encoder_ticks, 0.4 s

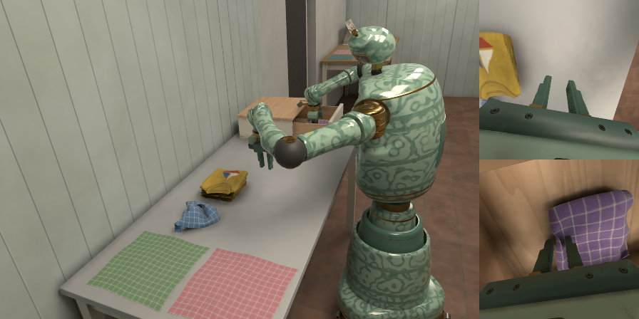R joints 100 72 -106 113 104 -98 74, 441 -402 829, 0 -18 -98, 0 -98 18, 22. L joints 96 61 -81 117 130 -112 -9, 452 262 932, -2 -8 -100, -98 20 0, 28. Torso joints 249. Base. Camera -48 1391 1558, 43 -79 -43, -90 -44 -9
3188,2863,842,3334,3234,937,2887,22,3144,2740,1126,3376,3522,777,1943,28,249,0,0,2048

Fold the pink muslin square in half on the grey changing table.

3197,2894,880,3331,3319,985,2809,22,3144,2740,1126,3376,3522,777,1943,28,249,0,0,2048
